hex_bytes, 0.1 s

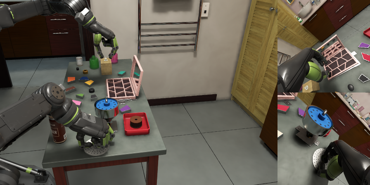R -124 484 536, 1 100 0, 97 -1 24, 15, tips 17 25 106, 18 67 107, 7 43 74, -10 41 66, -22 39 60. L -133 324 915, -1 100 0, -99 -1 -17, 20, tips 15 -29 125, 24 -64 126, 6 -64 125, -10 -40 66, -21 -39 60. Base. Camera 482, 0 48 88, 100 -1 0

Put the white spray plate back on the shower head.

7FE7FC7F5800800800FFF80280E7FF7FF7F27FF8008007F38008007F3800800800803808802800800800C3A7FA8248087FB7DE8098007DA807800800800800800800800800800
